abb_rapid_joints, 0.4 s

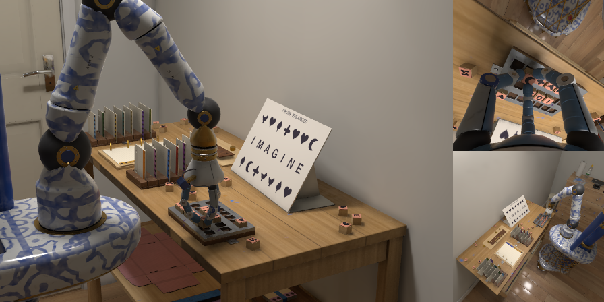R joints 9 12 -11 136 6 32 -116, 349 -99 49, 0 1 -100, -2 100 1, 19, tips 0 -16 145, 15 8 146, -18 9 146. Torso joints 533. Base. Camera -287 -1390 679, 45 84 -31, 88 -47 0
MoveAbsJ [9.0,11.8,-11.3,136.2,5.6,32.5,-116.0], vmax, fine, tool0;
g_MoveTo 19.0;
Set_thumb [0.0,-15.8,145.1];
Set_index [15.2,7.6,145.6];
Set_middle [-17.6,8.8,145.8];
Set_torso [532.7];
Set_base [0.0,0.0,0.0];

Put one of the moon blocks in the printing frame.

MoveAbsJ [11.6,12.2,-10.1,136.6,9.2,31.7,-121.5], vmax, fine, tool0;
g_MoveTo 4.2;
Set_thumb [0.0,-14.5,144.6];
Set_index [3.3,6.3,140.6];
Set_middle [-5.5,6.6,140.7];
